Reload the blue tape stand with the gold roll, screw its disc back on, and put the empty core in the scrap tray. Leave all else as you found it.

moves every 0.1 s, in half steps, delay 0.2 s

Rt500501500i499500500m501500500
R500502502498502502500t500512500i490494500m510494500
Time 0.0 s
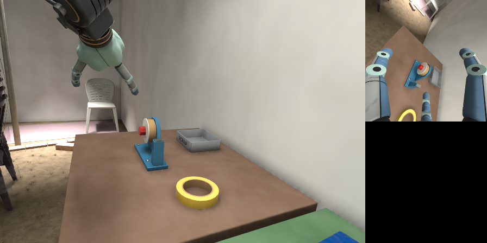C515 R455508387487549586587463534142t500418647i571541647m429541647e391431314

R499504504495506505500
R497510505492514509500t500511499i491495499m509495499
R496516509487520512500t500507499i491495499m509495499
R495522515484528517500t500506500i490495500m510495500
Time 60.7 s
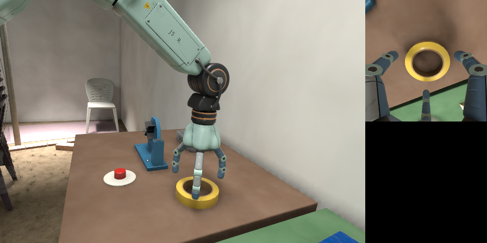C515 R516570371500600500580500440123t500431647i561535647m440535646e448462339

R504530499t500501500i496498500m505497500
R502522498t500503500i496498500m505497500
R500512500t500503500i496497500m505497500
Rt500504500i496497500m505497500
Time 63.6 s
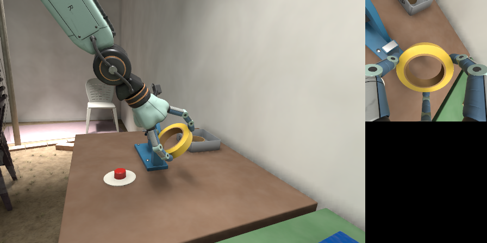C515 R496549387556574538567487427104t500437647i551530647m450529646e415438327

R430492561515498466500
R432498562511500466500
R432504564507500465500
R438512563506500462500
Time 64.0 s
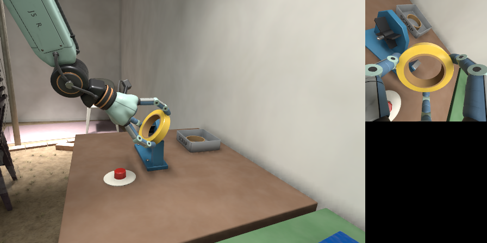C515 R481545401572552546563480425104t500437647i551530647m450529646e413438332

R447520561504500462500
R456530556500502461500
R467536551499506463500
R484540540501508465500
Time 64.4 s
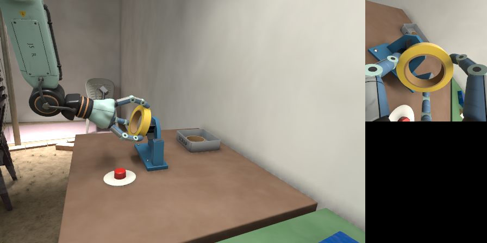C515 R467547414583529548555466424104t500437647i551530647m450529646e414447354

R498540530500510469500
R510534522498510477500
R517524516499506485500
R520512510500502492500
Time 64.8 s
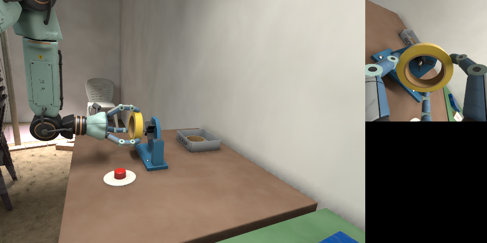C515 R463555423590507542540453421104t500437647i551530647m450529646e413466377

R517504506
R509500504
hold
Ri470481496
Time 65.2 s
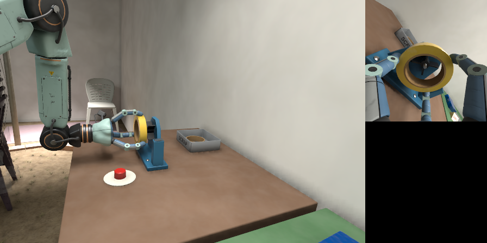C515 R467559426592500539534450421104t500437647i551530647m450529646e415473382

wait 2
R502500500
R506498501
R509498504
R509500504
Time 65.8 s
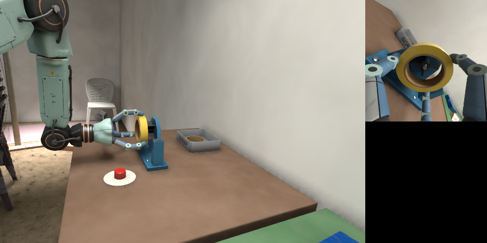C515 R467558426592500540534450421104t500437647i551529647m450529646e415473381

R509500504
R509500504
R509500504
R509500504
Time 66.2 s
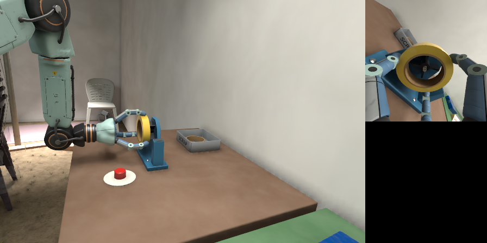C515 R469558427592500540534450421104t500437647i551529647m450529646e416473381

R507498504
R507498504
R509500504
R509500504
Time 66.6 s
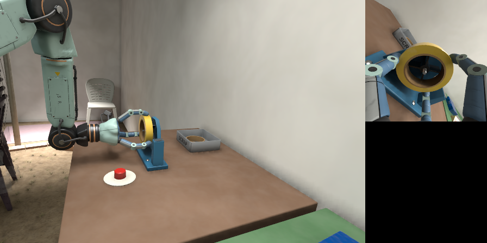C515 R471558428592500540534450421104t500437647i551529647m450529646e417473381

R509500504
R509500504
R509500504
R509498504
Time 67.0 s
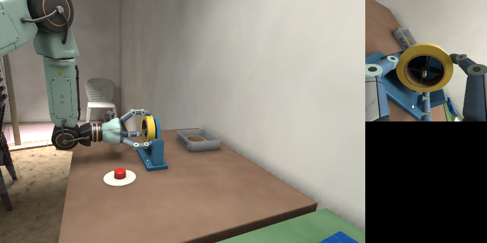C515 R473558429592500540534450421104t500437647i551529647m450529646e418474380

hold
hold
R504500501
hold
